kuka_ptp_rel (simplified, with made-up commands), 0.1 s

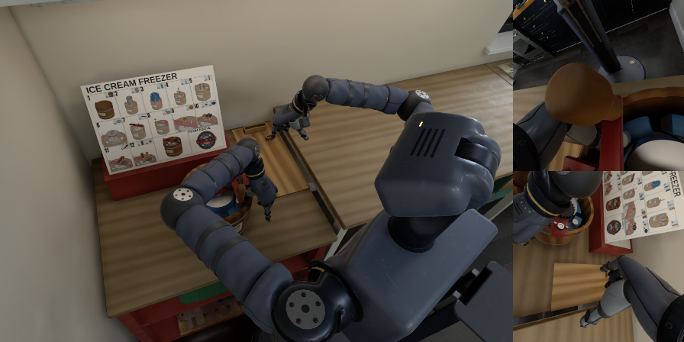R joints 81 49 -74 107 73 -83 17, 527 -197 283, -13 -27 -95, 77 57 -27, 68, tips 15 -10 124, 15 102 125, 6 44 74, -10 40 66, -21 39 60. L joints 85 10 -105 80 114 -81 -102, 442 1 142, 17 9 -98, 96 20 19, 71, tips 15 12 123, 15 -104 124, 6 -44 74, -9 -40 66, -21 -39 60. Torso joints 714. Base. Camera 24 408 1063, 45 -43 -78, -63 -78 6

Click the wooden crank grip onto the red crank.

L: PTP_REL {A1 -0.15, A2 -0.07, A3 -0.04, A4 -0.13, A5 -0.10, A6 0.06, A7 -0.06}
L: GRIP(67.7)
